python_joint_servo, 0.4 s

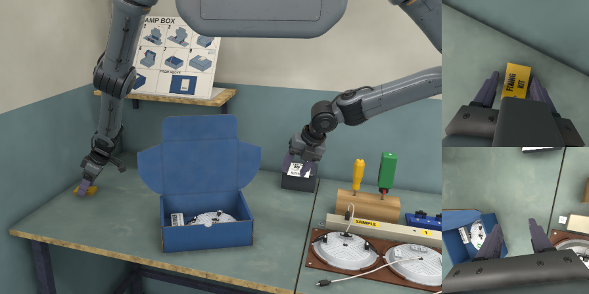R joints 7 52 -73 117 -8 -46 -92, 252 -127 181, 30 30 -90, 8 -95 -29, 50. L joints 17 23 -8 26 5 -42 90, 373 596 20, -2 47 -88, 100 4 0, 62. Torso joints 717. Base. Camera -891 8 687, 93 7 -36, 8 -100 1
right.servo_j([0.128, 0.907, -1.270, 2.036, -0.139, -0.806, -1.612])
right.gripper.move(0.050)
left.servo_j([0.294, 0.405, -0.143, 0.455, 0.086, -0.740, 1.573])
left.gripper.move(0.062)
torso.move(0.717)
base.move(0.000, 0.000, 0.000)

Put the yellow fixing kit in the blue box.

left.servo_j([0.303, 0.402, -0.147, 0.439, 0.088, -0.733, 1.573])
left.gripper.move(0.054)
